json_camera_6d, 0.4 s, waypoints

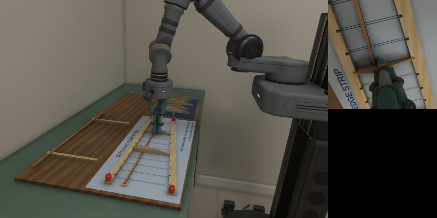R -26 80 928, -4 94 34, 95 -7 31, 7. Base. Camera 1224, 4 -94 -34
{"arm": {"position": [-0.026, 0.080, 0.928], "rotation": [-0.317, -0.334, 0.888, 0.948, -0.069, 0.312], "gripper": 0.007}, "base": [0.000, 0.000, 0.000]}

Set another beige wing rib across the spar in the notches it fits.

{"arm": {"position": [-0.026, 0.081, 0.929], "rotation": [-0.316, -0.335, 0.888, 0.948, -0.068, 0.312], "gripper": 0.019}, "base": [0.000, 0.000, 0.000]}
